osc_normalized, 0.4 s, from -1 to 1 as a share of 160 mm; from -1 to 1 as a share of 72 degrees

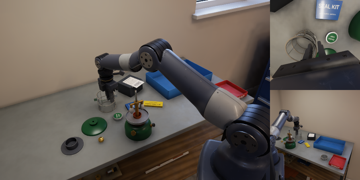R 649 -291 82, -1 0 -100, -88 48 1, 20. Base. Camera 232 449 710, 28 -77 -57, -95 -31 -6

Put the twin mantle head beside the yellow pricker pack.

[-0.043, 0.023, 0.413, 0.002, -0.006, -0.007, 0.63, 0.000, 0.000, 0.000]
